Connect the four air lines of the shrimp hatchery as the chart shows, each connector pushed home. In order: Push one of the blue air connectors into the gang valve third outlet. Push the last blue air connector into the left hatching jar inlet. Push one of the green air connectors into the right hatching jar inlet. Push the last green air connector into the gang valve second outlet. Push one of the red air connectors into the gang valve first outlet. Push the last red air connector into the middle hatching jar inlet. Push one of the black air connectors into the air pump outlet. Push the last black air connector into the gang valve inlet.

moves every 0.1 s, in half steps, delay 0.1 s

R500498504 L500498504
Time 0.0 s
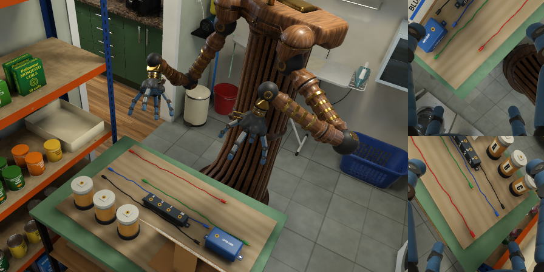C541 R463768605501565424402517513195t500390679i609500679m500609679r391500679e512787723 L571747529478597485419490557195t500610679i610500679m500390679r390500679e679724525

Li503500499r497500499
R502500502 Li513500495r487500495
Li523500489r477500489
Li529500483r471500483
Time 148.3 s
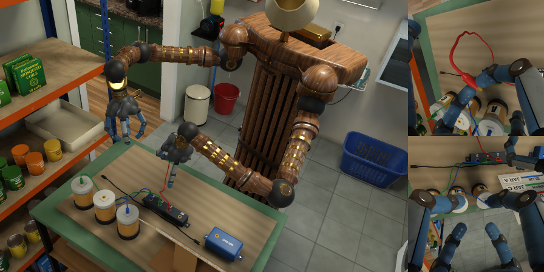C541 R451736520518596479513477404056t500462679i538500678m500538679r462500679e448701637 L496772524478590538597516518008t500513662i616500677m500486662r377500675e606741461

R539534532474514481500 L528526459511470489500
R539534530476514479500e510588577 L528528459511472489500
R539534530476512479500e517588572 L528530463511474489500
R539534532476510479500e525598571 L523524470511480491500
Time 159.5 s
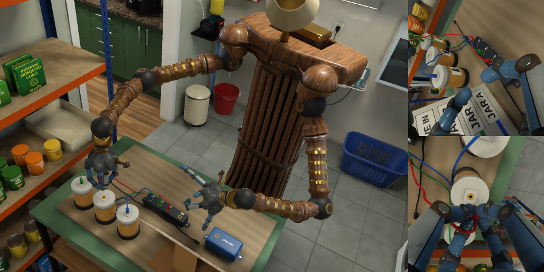C541 R425782493495599486412489454007t500485679i513500679m501512679r486499680e457718604 L520788486432559544562514577028t500524663i646500657m500476663r354500658e661784484

R502514500512500503500
R502530498521500506500
R502534496517500506500t501522486i471497480m501471480r532500478 L502500500
R502532500t501525484i467497477m501467477r535500475
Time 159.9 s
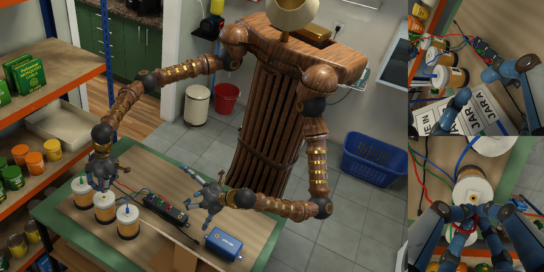C541 R425788493492600497412491453007t500485679i513500679m501512679r487499680e460717596 L520788486432559544562514577028t500524663i646500657m500476663r354500658e661784484

R502528504t501524484i469497478m501469478r534500476
R499522506t501521487i472497482m501473482r530499480
R499516506t501521487e505502490
R502510504t501521487
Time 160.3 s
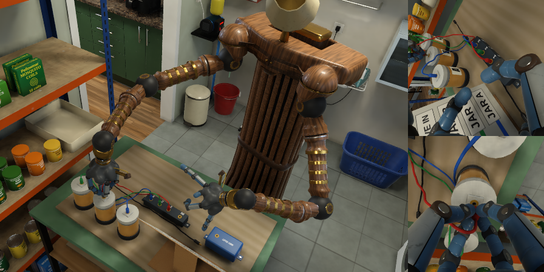C541 R425794493491600497412491453007t500485679i513500679m501512680r486499680e461720596 L520788487432559544562514577028t500524663i646500657m500476663r354500658e661784484

R502506502t501522485i470497480m501471480r531500478
R502508502t501521486i472497482m501473482r530500480
Rt501522485i470497480m501471480r531500478
R500504504t501525484i467497477m501467477r535499475
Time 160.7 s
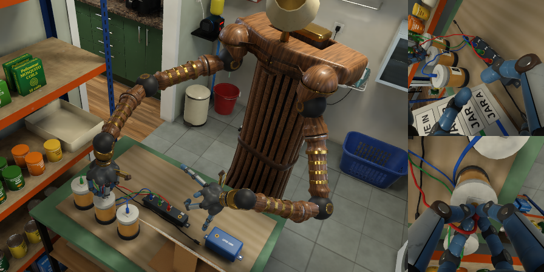C541 R425795493491600497412491453007t500485678i513500679m501512680r487500680e461720596 L520788486432559544562514577028t500524663i646500657m500476663r354500658e661784484

Rt501527481i464497473m501464473r538499471
Rt501528480i462497471m501463471r539500469
Rt501528481m501463472
R502506504t501528481i463497472
R502510504t501527481r539499470
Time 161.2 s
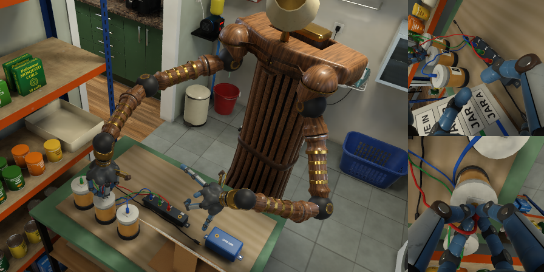C541 R425795493491600497412491453007t500485678i513500679m501512679r487500680e461720596 L520788486432559544562514577028t500524663i646500657m500476663r354500658e661784484

R500516504t501528481
R500520504t501528481
R502526504t501528481
R502530504t501528480
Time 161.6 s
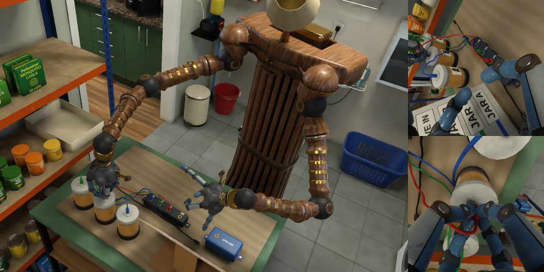C541 R425797493491600497412491453007t500486678i513500679m501512679r487500680e461722595 L520788486432559544562514577028t500524663i646500657m500476663r354500658e661784484

R500524504t500526482i461500470m499461469r540500468
R500522504
R500514504
R500506504
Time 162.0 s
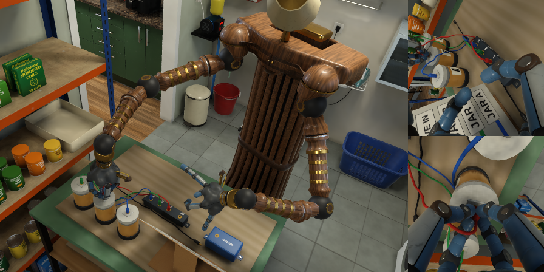C541 R425797493491600497412491453007t500485678i513501679m501512679r487500680e462722595 L520788486432559544562514577028t500524663i646500657m500476663r354500658e661784484

R500500504
R500496504
hold
hold
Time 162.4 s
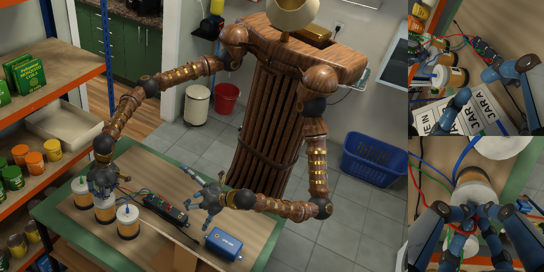C541 R425797493491600497412491453007t500485678i513501679m501512679r487499680e461722595 L520788486432559544562514577028t500524663i646500657m500476663r354500658e661784484

Rt500514492i479500487m500479487r522500486 L479486524496506504500
R502500502t500499500i499500500m500499500r501500500 L455474546489512505500
Ri501500500m500501500r499500500 L439468562485516505500e438468459
Rt500499499i501500499m500501499r499500499 L432464569485518505500e428462456
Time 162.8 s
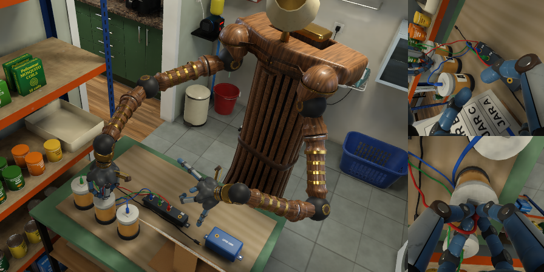C541 R425797493491600497412491453011t500483679i515500680m500513680r485499681e461722595 L511783494434560546568521571028t500524663i646500657m500476663r354500658e653780479

R500502504t500499499i501500499m500501499r499500499 L428460571485518506500e418462461
Rt500498499i502500499m500502499r498500499 L428460571485518506500e413460467
Rt500491500i510500500m500512500r490501499 L430460571487518509500e412458473
R502496504t500486500i515500499m500514500r487501499 L430460571487518509500
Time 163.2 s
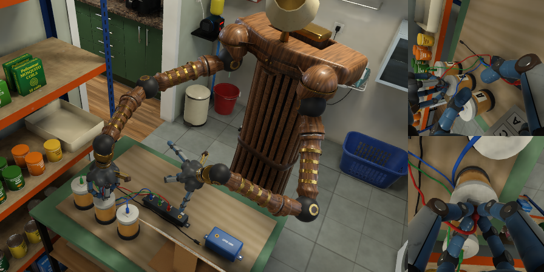C541 R425797493491600497412491453018t500479678i518500679m500517679r482499679e461722595 L495775510439563548576531557028t500524663i646500657m500476663r354500658e634771470

R504482502t500490501i510500500r490500500 L430460571487520509500
R502468502t500498500r495500500 L430466573487520509500
R502460502 L428484573487520509500e407462502
R502458502t500502500 L428506573487518509500e412472513
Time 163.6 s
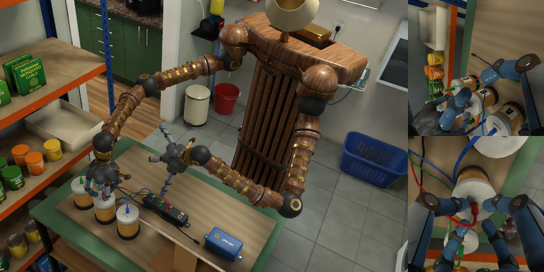C541 R425792493491600497412491453038t500471678i528500679m500528679r472500679e461719596 L478769525444565551583540540028t500524663i646500657m500476663r354500658e613761468

R502450502 L433532567489518509500e423488524
R504444502 L437552564489520509500
R504440500e503470488 L441560560489520509500
R504442500e503466488 L442562558489518509500
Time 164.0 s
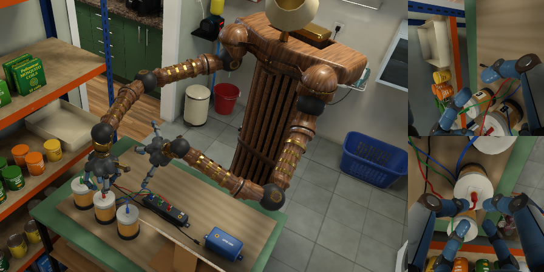C541 R425780493491600497412491453037t500472679i528500679m500528679r472500679e459713596 L463779540449567554585547523028t500524663i646500657m500476663r354500658e596759474

R504452500 L442564558489518511500
R504462502 L442566558487520511500
R504478500 L442564558487520509500e433494549
R502492500 L442564558489518509500e432492553
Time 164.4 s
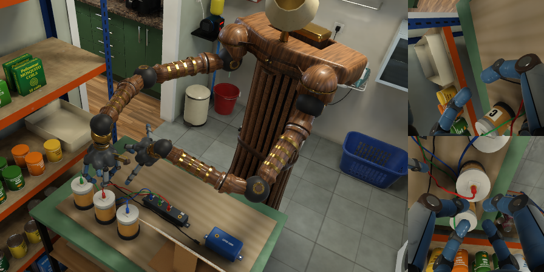C541 R425772493491600497412491453037t500472679i528500679m500528679r472500679e459709596 L449793553453569556584554504028t500524663i646500657m500476663r354500658e581759484

L442564558491518509500e433494559
L444564554491518509500
L455566546491516509500
L466568533493510507500
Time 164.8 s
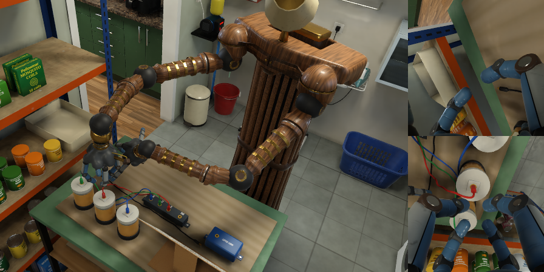C541 R425772493491600497412491453037t500472679i528500679m500528679r472500679e459709596 L436807566458570558580558488028t500524663i646500657m500476663r354500658e567758498

L484566514496504504500
L500560502
L504546496
L506530499e497506510
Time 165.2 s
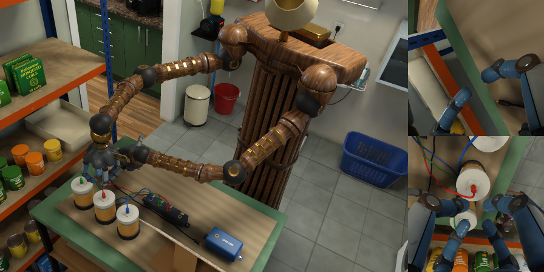C541 R425772493491600497412491453037t500472679i528500679m500528679r472500679e459709596 L434820568459570558579559485028t500524663i646500657m500476663r354500658e565761505

L510520503
L517514506
L534506518
L549500529r498500498
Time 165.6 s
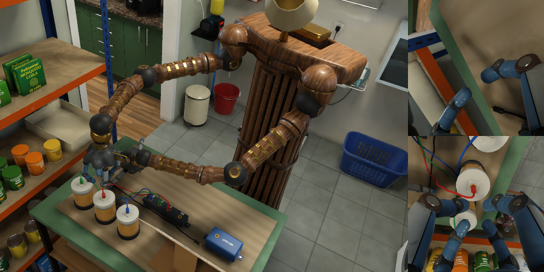C541 R424772493491600497412491453037t500472679i528500679m500528679r472500679e459709596 L437824570458570557579559485028t500524663i646500657m500476663r354500658e568764503

L557498532
L561498533r500501500e534522483
L561498533r501500501e534520483
L561500531e533522487
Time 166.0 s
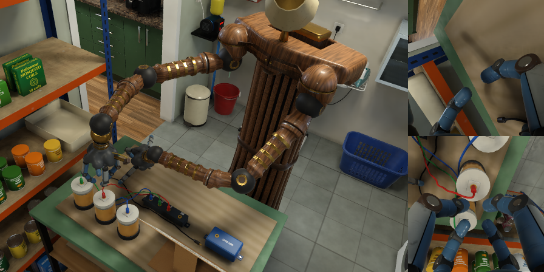C541 R425772493491600497412491453037t500472679i528500679m500528679r472500679e459709596 L450824577457570557579560485028t500524663i646500657m500476663r353500657e577770499

L564500527e535524488
L566498525r502501501e539524488
L566498523e539524490
L566498521e541524490
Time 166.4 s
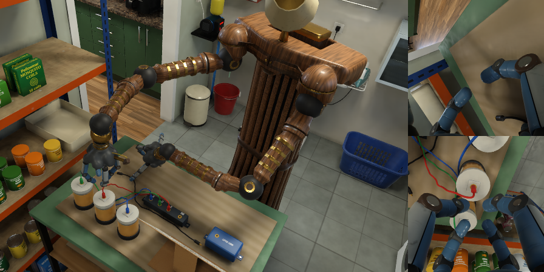C541 R425772493491600497412491453037t500472679i528500679m500528679r472500679e459709596 L464824583457570557579560485028t500524663i646500657m500476663r355500658e587776496

L566500519r499500499e541524490
L566500519e541522492
L566500519r499500499e543522494
L562494519r500500501e539518496
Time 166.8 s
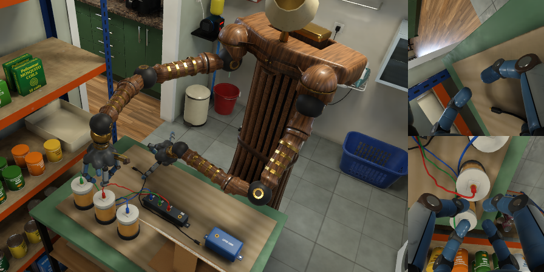C541 R425772493491600497412491453037t500472679i528500679m500528679r472500679e459709596 L478824587457570557579560485028t500524663i646500657m500476663r354500657e598782494

L543472513e519504492
L523448506e497488486
L510438503e484478484
L504442502e481476486
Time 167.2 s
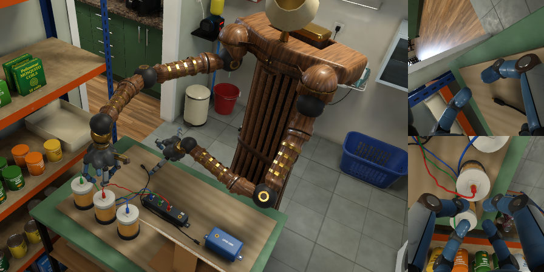C541 R425772493491600497412491453037t500472679i528500679m500528679r472500679e459709596 L484815589458570557579559485028t500524663i646500657m500476663r354500658e600781492

L502466502
L502488500
hold
hold
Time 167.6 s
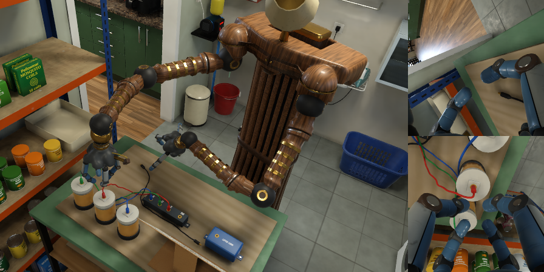C541 R425772493491600497412491453037t500472679i528500679m500528679r472500679e459709596 L484810589458570557579559485028t500524663i646500657m500476663r354500658e598779491

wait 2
R504496500 L504498500
hold
L504500498
L504500498
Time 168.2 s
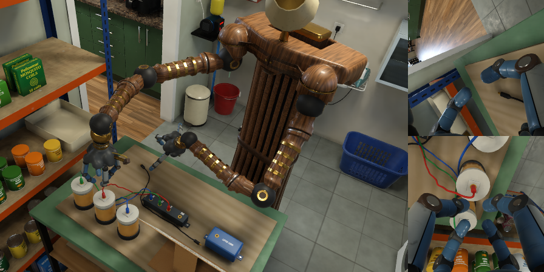C541 R425772493491600497412491453037t500472679i528500679m500528679r472500679e459709596 L484810589458570557579559485028t500524663i646500657m500476663r354500658e598779491

hold
R504498500
R510488515494498497500t500494500i506500500m500506500r494500500
R524472541485494494500t500490500i510500500m500510500r490500500
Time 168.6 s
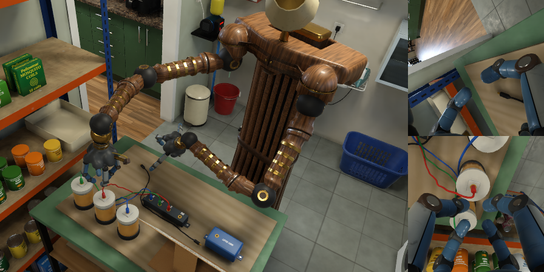C541 R426771494492600496412491453040t500470679i529500679m500529679r471500679e458709599 L484810589458570557579559485028t500524663i646500657m500476663r354500658e599779491

R532458564479490494500t500492500e460514608
R536450576475486493500
R540448579473484493500
R540450577471486491500
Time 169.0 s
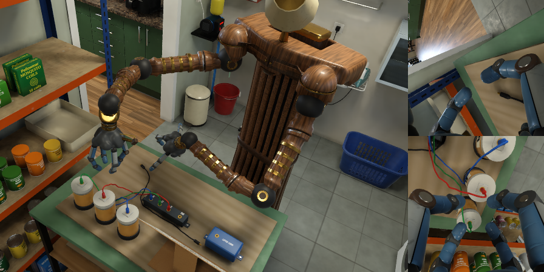C541 R433761509497597476417484447056t500462679i538500679m500538679r462500679e450714627 L484810589458570557579559485028t500524663i646500657m500476663r354500658e598780491

R540450575473486491500e496540618
R541450573473486493500e502534611
R540450575473486493500
R540450577473486493500
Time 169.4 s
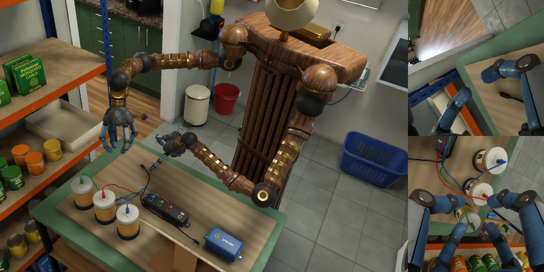C541 R441750525504590456422476443056t500462679i538500679m500538679r462500679e450722653 L484810589458570557579559485028t500524663i646500657m500476663r354500658e599779491

R538450576470486495500
R540450577470486495500e533558592
R540450575470486495500e537556584 L498496498498496496500
R540450575470486497500e542558575 L490494495497490488500
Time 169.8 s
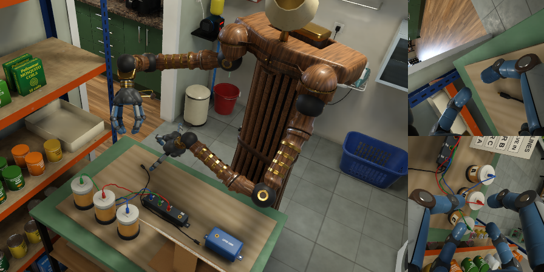C541 R449739541512577438426464442056t500462679i538500679m500538679r462500679e457735675 L484810589458571557580558486028t500524663i646500657m500476663r354500658e598779491

R540452575470488497500e549564569 L483494490496484479500
R538452574470488497500e552566562 L481494488495480473500
R538452576470488499500e557566554 L479494488493478473500
R540450575470488499500e559566546 L477492490491478475500
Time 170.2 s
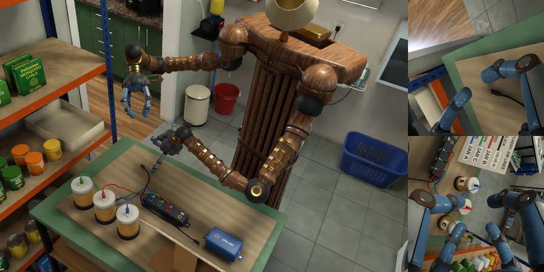C541 R457728558518561423431452446056t500462679i538500679m500538679r462500679e468749691 L479810586465580548591541497028t500524663i646500657m500476663r354500658e587773492

R542450575470488499500e560566538 L477492490491476475500
R540452575468490499500e563568531 L479492488490476477500
R541452573468490501500e564566525 L479492488490476477500
R541450573470490501500 L477492488490474479500
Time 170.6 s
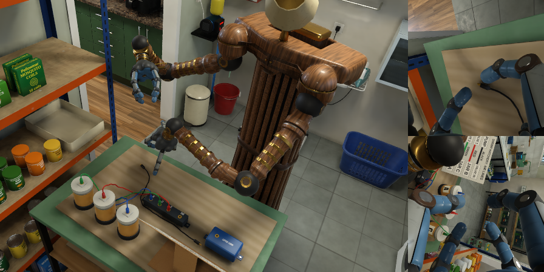C541 R466717574523541412435440454056t500462679i538500679m500538679r462500679e483763699 L474809583473589537596523513028t500524663i646500657m500476663r354500658e575765496

R539454568472492501500 L479494490488474479500
R536458562472492501500 L477494488488474479500
R525470545480494500500 L477494490488474481500
R514486520490496499500 L477492488486472482500
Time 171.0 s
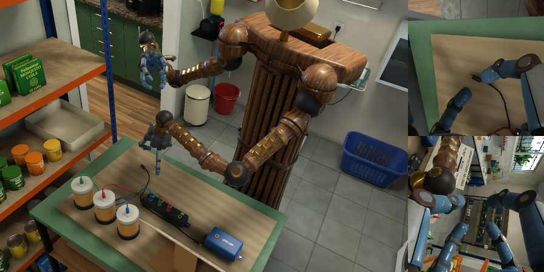C541 R472708588527525407437431464056t500462679i538500679m500538679r462500679e494774701 L469808580483595525595509531028t500524663i646500657m500476663r354500658e564757502

L479494488486472482500
L479494488486472484500e454462537
L477494490483472486500e454458539
L479498490483472486500
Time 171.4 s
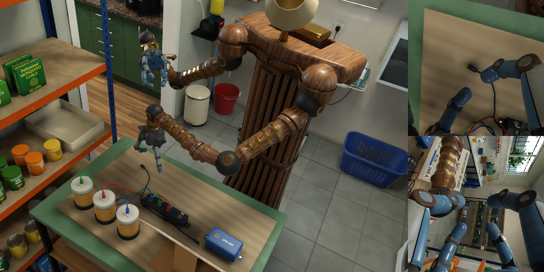C541 R472708588528523407437431464056t500462679i538500679m500538679r462500679e494774700 L463807577492599511586501551028t500524663i646500657m500476663r354500658e554749509

L479504490485474486500
L477512488485476488500
L483526490489482493500
L489540493
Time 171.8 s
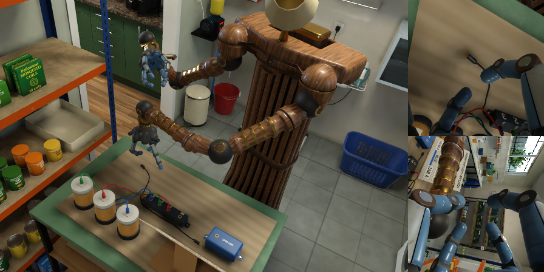C541 R472707588528523407437431464056t500462679i538500679m500538679r462500679e494774700 L458811574501600501575499566028t500524663i646500657m500476663r354500658e548745519

L497538494
L502518496
hold
hold
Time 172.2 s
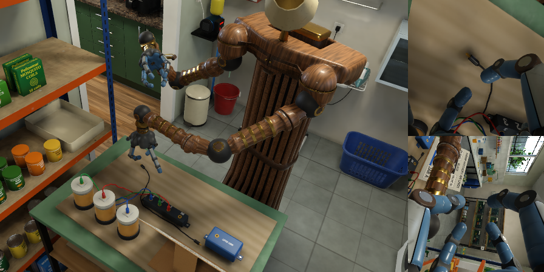C541 R473707588528523407437431464056t500462679i538500679m500538679r462500679e494774700 L458816573500600500575500566028t500524663i646500657m500476663r354500658e548747520

hold
L497520506
L493542509e493506527
L493554511e493508531
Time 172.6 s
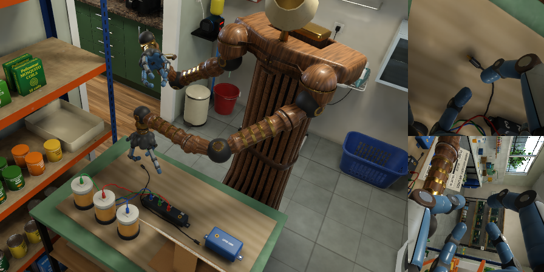C541 R473707588528523407437431464056t500462679i538500679m500538679r462500679e494774700 L457821574501600500575499566028t500524663i646500657m500476663r354500658e548748523

L493554511e494512534
L497550510e497514530
L499540506
L502534502
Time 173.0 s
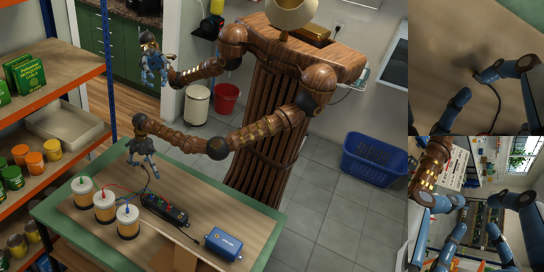C541 R472708588528523407437431464056t500462679i538500679m500538679r462500679e494774700 L455832576501600500575499566028t500524663i646500657m500476663r354500658e547750528

L502532500
L502522500
L504512500
hold
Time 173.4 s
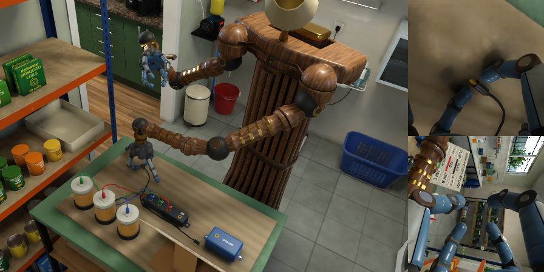C541 R473707588528523407437431464056t500462679i538500679m500538679r462500679e494774700 L454838576500600500575500566028t500523663i646500657m500476662r354500658e547753530

hold
hold
Lt500495500m500505500
hold
Lt500495500
